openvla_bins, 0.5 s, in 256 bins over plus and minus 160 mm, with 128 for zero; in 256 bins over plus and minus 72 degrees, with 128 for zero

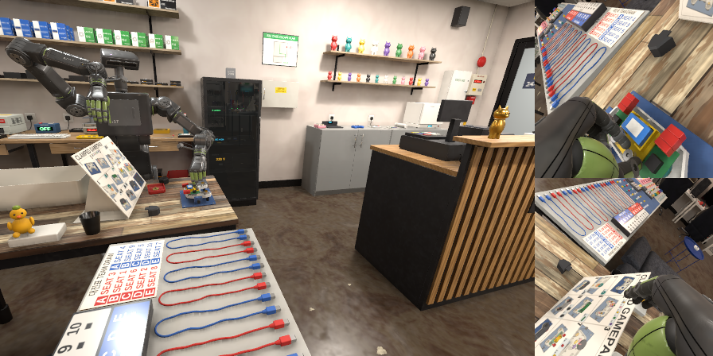R -716 -264 1105, -4 95 32, 41 31 -86, 96, tips 15 -12 123, 21 106 124, 4 106 125, -13 107 122, -28 104 102. L -350 31 1224, -4 94 33, -5 -33 94, 4, tips 20 -33 124, 16 -61 124, 7 -44 68, -10 -41 60, -22 -40 54. Base. Camera 1244, 4 -95 -32

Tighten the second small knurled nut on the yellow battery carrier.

128 128 128 128 128 128 255 128 128 128 128 128 128 128 128 128 128 128 128 128 128 128 129 128 129 128 128 128 11 128 128 128 127 129 128 128 128 128 128 128 128 128 128 128 128 128 128
